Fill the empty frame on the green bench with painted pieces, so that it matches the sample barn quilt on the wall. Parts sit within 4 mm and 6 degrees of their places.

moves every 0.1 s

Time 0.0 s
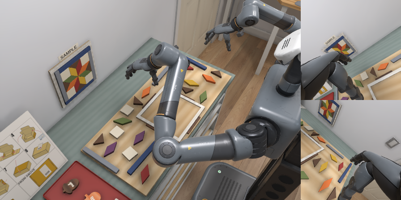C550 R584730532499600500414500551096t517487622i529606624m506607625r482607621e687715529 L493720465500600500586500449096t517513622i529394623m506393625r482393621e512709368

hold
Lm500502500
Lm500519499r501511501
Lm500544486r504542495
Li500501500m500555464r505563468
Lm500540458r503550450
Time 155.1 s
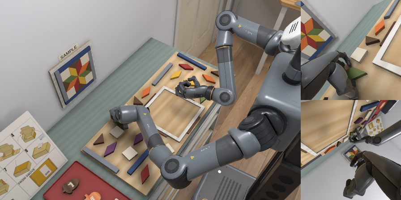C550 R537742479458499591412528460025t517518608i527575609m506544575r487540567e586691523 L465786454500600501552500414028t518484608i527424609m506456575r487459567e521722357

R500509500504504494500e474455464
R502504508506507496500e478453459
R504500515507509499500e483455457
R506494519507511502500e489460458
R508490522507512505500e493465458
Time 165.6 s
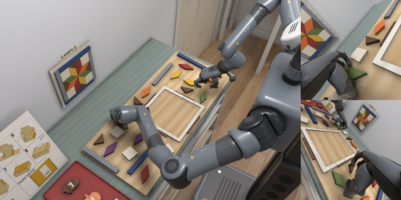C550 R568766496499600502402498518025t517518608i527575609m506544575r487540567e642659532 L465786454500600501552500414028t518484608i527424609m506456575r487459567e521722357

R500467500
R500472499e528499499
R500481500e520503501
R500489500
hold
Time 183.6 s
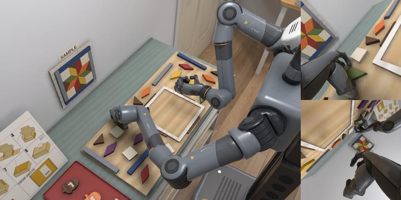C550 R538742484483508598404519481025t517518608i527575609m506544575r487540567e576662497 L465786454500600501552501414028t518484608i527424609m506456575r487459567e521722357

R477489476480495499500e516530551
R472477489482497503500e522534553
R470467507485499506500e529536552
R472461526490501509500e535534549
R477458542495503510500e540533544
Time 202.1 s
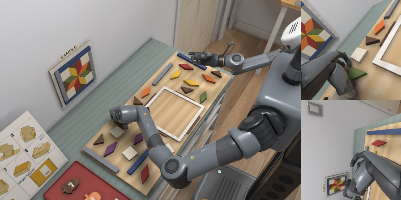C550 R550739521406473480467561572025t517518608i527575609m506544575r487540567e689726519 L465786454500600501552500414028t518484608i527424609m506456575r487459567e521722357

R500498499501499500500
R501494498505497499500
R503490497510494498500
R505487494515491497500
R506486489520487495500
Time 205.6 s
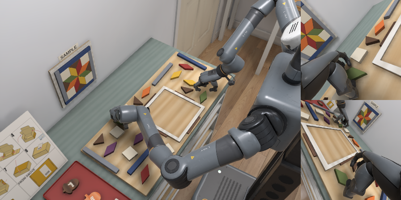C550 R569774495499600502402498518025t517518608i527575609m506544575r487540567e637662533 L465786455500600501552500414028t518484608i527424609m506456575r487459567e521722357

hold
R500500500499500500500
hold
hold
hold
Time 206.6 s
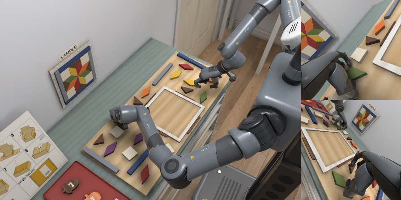C550 R568766496498600502402498518025t517518608i527575609m506544575r487540567e642659532 L465786454500600501552500414028t518484608i527424609m506456575r487459567e521722357

R501467500
R500472499
R499481500
R500490500e512504501
R500496500
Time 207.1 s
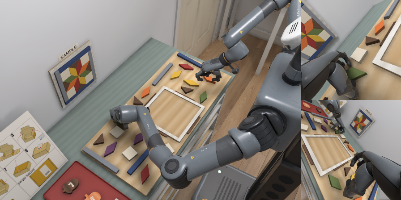C550 R569755495498600502402498518025t517518608i527575609m506544575r487540567e654657531 L465786454500600501552500414028t518484608i527424609m506456575r487459567e521722357

hold
hold
hold
R500500500499501500500
R500499500497502500500
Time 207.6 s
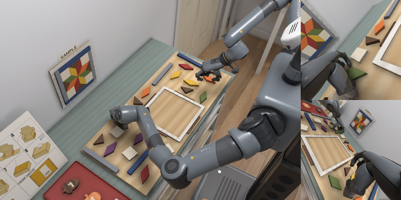C550 R569755495499600500402499519025t517518608i527575609m506544575r487540567e655657531 L465786454500600501552500414028t518484608i527424609m506456575r487459567e521722357

R500499499494504501500
R499498498490508502500e507501500
R499497497485511503500e509501499
R496495495480514504500
R495493494475517505500e517509502
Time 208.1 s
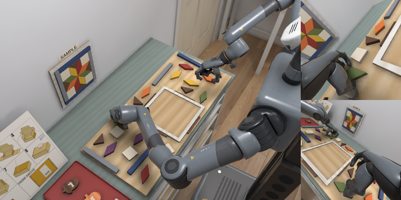C550 R567753493491596475407501537025t517518608i527575609m506544575r487540567e660659532 L465786454500600501552501414028t518484608i527424609m506456575r487459567e521722357

R493489494470520507500e519511501
R489484494466522508500e521514502
R486480495462523509500e521518503
R483475498458525510500e520522503
R481470502454525511500e519525503
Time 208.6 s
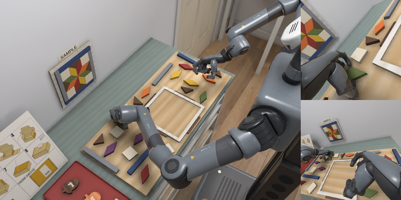C550 R559741489456556430428524565025t517518608i527575609m506544575r487540567e670667533 L465786454500600501552500414028t518484608i527424609m506456575r487459567e521722357

R481467506451525512500e517527503
R481465512448525513500e514532504
R482466518446524514500e511536506
R484469521445522514500e506536507
R488477526445521513500e502538505
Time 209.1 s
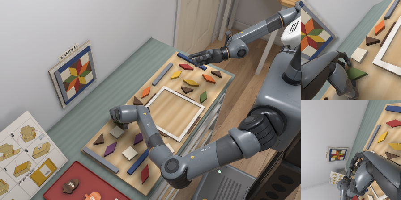C550 R548720498422471445442567546025t517518608i527575609m506544575r487540567e676684535 L465786455500600501552500414028t518484608i527424609m506456575r487459567e521722357

R491486528446519512500e497538504
R493494527448517512500e493535505 Le500500500
R495502525450515511500e490534504
R496510521453513509500e487532503
R496515516457512508500e483527504
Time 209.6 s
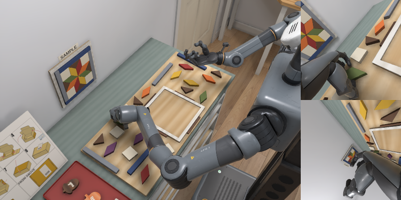C550 R545719513426434516433574494025t517518608i527575609m506544575r487540567e673702537 L465786454500600501552500414028t518484608i527424609m506456575r487459567e521722357

R497520511461511507500e481524504
R498522507466509505500e483521502
R499523503471507504500e484518501
R499521500476506503500e485513502
R500518498481505502500e486511501
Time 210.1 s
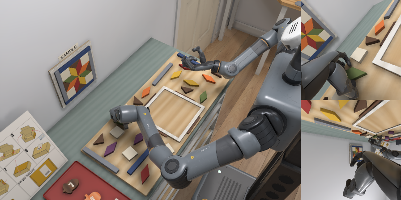C550 R545731517438449560424556468025t517518608i527575609m506544575r487540567e663713539 L465786454500600501552500414028t518484608i527424609m506456575r487459567e521722357

R500514497485504501500e489508501
R500511497489503500500e492506500
R500506498494502500500e496504500
Re498502500
hold
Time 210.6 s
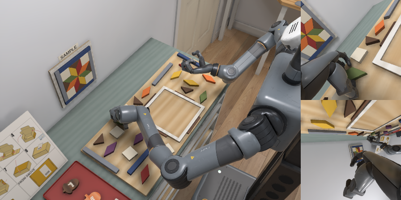C550 R545736516441457568422550464025t517518608i527575609m506544575r487540567e660716539 L465786454500600501552500414028t518484608i527424609m506456575r487459567e521722357

hold
R500500500
R500499500
R501497501503499500500
R501494502506498499500e507495500
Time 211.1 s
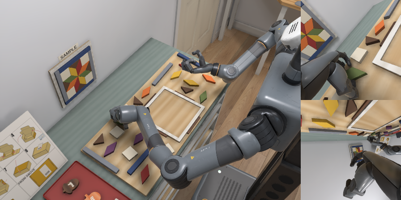C550 R545735517440455567422552465025t517518608i527575609m506544575r487540567e660715539 L465786454500600501552500414028t518484608i527424609m506456575r487459567e521722357

R500490502509497499500e509497498
R501487502513497499500e510496498
R501484502517496498500e512492498
R501482501521495497500e515490498
R502481500525494497500e518489497
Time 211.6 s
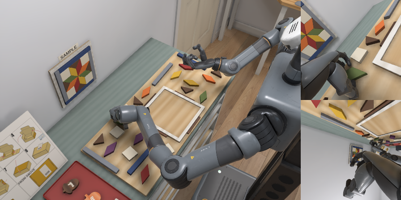C550 R545726517433441546427564476025t517518608i527575609m506544575r487540567e666712538 L465786454500600501552500414028t518484608i527424609m506456575r487459567e521722357

R503481497528493496500e517485497
R504481494532492494500e517481496
R504484490536491493500e517479496
R504488486539490492500e514477496
R505493482542488491500e513476495
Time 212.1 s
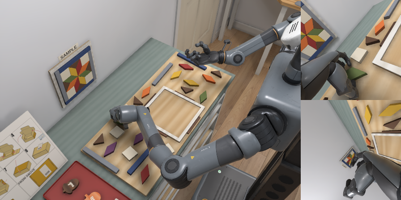C550 R547718510422438493438577513025t517518608i527575609m506544575r487540567e675701536 L465786454500600501552500414028t518484608i527424609m506456575r487459567e521722357

R506499479545487490500e512474496
R507506477547485489500e509470496
R509513476548484489500e503470496
R510520476549482488500e501471497
R512524478549480487500e497470496
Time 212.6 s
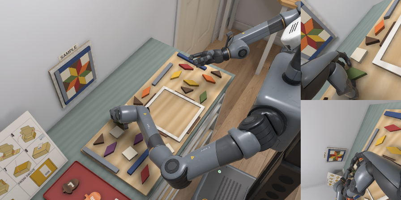C550 R551726496425492435443558559025t517518608i527575609m506544575r487540567e679686534 L465786454500600501552500414028t518484608i527424609m506456575r487459567e521722357

R515528481548479487500e494471497
R517530485547478488500e489473497
R517530489546477488500e486474499
R516528493543476489500
R515525498540476489500e482477501
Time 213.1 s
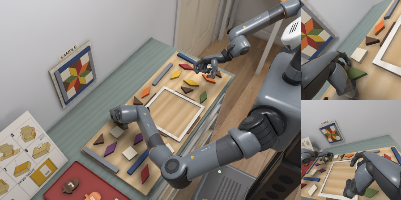C550 R561744490461566435425518563025t517518608i527575609m506544575r487540567e674672533 L465786454500600501552501414028t518484608i527424609m506456575r487459567e521722357

R514521501538477490500e482483500
R513518502535478491500e483487501
R510513503531480493500e482489501
R507509504527482494500e483491501
R505506504524484495500e484493501
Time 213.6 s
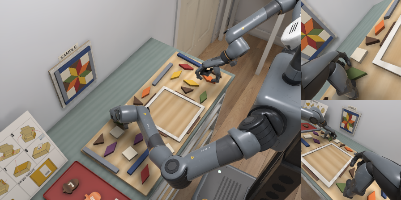C550 R568753493491597476407500536025t517518608i527575609m506544575r487540567e665665533 L465786454500600501552500414028t518484608i527424609m506456575r487459567e521722357

R503504504520486496500e486495501
R501502503516488497500e488496501
R501501502513491497500
R501500501509493498500e493499500
R500500501505496499500
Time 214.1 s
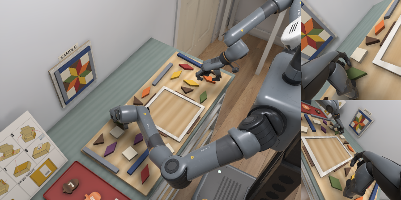C550 R569754495498600500402498518025t517518608i527575609m506544575r487540567e659663534 L465786454500600501552500414028t518484608i527424609m506456575r487459567e521722357

hold
R500500500501500500500
hold
hold
R500507500
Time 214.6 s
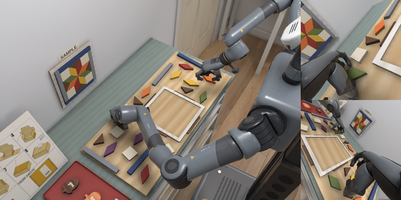C550 R569754495499600502402498518025t517518608i527575609m506544575r487540567e658663534 L465786454500600501552500414028t518484608i527424609m506456575r487459567e521722357

R500515500e485494499
R500526500e472490498
R500532500e462490496
R500533499e462495497
R500528499e469504499
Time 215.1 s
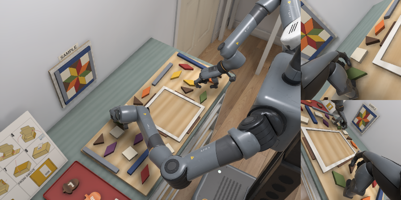C550 R568768496499600502402499518025t517518608i527575609m506544575r487540567e643659533 L465786454500600501552500414028t518484608i527424609m506456575r487459567e521722357

R500519499
R501511500
hold
R500501500
hold
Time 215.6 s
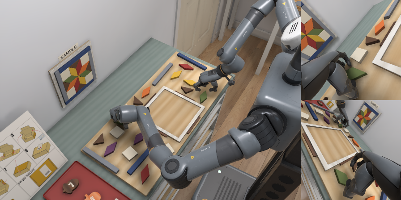C550 R569774495499600502402498518025t517518608i527575609m506544575r487540567e637662533 L465786454500600501552500414028t518484608i527424609m506456575r487459567e521722357

hold
hold
R501493500
R501485500
R500475501
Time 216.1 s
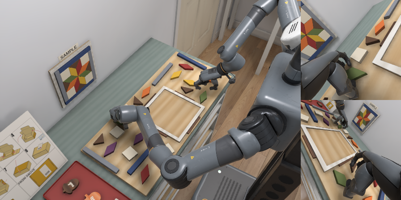C550 R569769495499600502402498518025t517518608i527575609m506544575r487540567e640660533 L465786455500600501552500414028t518484608i527424609m506456575r487459567e521722357

R500468501
R500467500
R500472499
R500481500
R500489500
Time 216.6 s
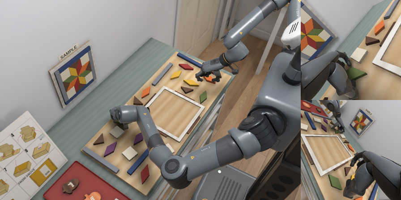C550 R569755495498600502402498518025t517518608i527575609m506544575r487540567e653656531 L465786454500600501552500414028t518484608i527424609m506456575r487459567e521722357

hold
R500499500
hold
hold
R500500500499501500500
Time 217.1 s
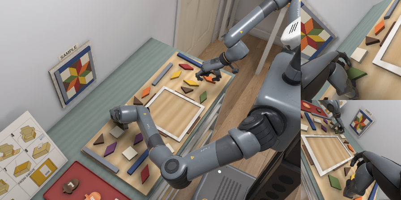C550 R569754495498600501402498518025t517518608i527575609m506544575r487540567e654656531 L465786454500600501552500414028t518484608i527424609m506456575r487459567e521722357

R500500500496503500500
R500500500491507501500
R500499500484512503500e517511503
R499497499477517505500e522513503
R497495498471521506500
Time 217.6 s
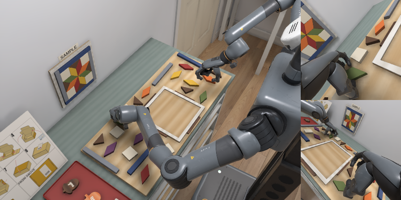C550 R568754494493598479406500535025t517518608i527575609m506544575r487540567e661660532 L465786454500600501552500414028t518484608i527424609m506456575r487459567e521722357

R493491497465525508500e528522503
R490487498459528510500e530528502
R486482500453530512500e531533501
R484478504449531513500e529539500
R482475509447531514500e526543500
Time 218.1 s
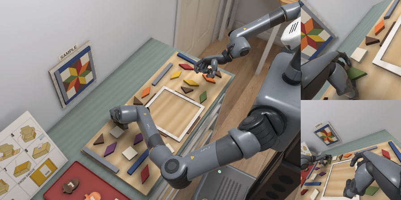C550 R559743493446544428435532569025t517518608i527575609m506544575r487540567e677676533 L465786455500600501552500414028t518484608i527424609m506456575r487459567e521722357

R483476514446530515500e522547498 Le500499500
R485480519445529515500e517550496 Le500499499
R488485521446527514500e512551494
R491493521449524513500e507550493
R494500519453521512500e502545493
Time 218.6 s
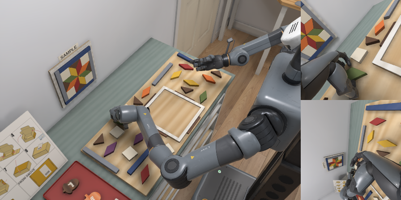C550 R552732504415463463449576541025t517518608i527575609m506544575r487540567e685702531 L465786455500600501552501414028t518484608i527424609m506456575r487459567e521722357

R495505515458518510500e498539494
R497508511464515508500e496532494
R498510507472512506500e496527494
R499509503479508504500e496520495
R499507501487505502500e497512498
